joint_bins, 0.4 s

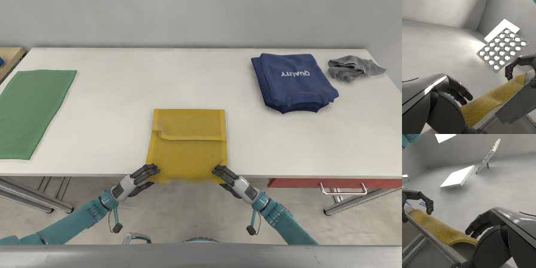R joints 1 11 -23 53 -28 63 29, 363 -64 785, 56 70 -44, 28 35 90, 57, tips 15 10 124, 21 82 125, 4 83 125. L joints 11 28 -48 44 1 74 24, 367 169 785, 55 -72 -44, -27 35 -90, 58, tips 15 -10 124, 21 -83 125, 4 -83 125. Torso joints 388. Base. Head 0 56. Camera 114 0 1432, 56 0 -83, 0 -100 0

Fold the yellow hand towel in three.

123 132 127 141 127 120 132 121 128 131 128 128 123 128 128 123 128 123 135 129 143 129 120 129 123 128 123 128 128 133 128 128 132 128 128 128 128 128 128 128
